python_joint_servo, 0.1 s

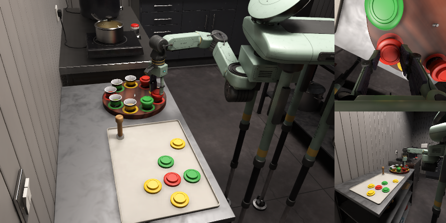R joints 87 103 -75 119 -71 96 -10, 591 -169 898, 0 0 -100, 71 -71 0, 45. Torso joints 585. Base. Camera 626 1120 1657, -6 -82 -57, -100 4 5
arm.servo_j([1.515, 1.801, -1.313, 2.078, -1.243, 1.678, -0.174])
arm.gripper.move(0.045)
torso.move(0.585)
base.move(0.000, 0.000, 0.000)

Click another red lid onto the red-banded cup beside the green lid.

arm.servo_j([1.515, 1.792, -1.329, 2.084, -1.257, 1.668, -0.173])
arm.gripper.move(0.039)
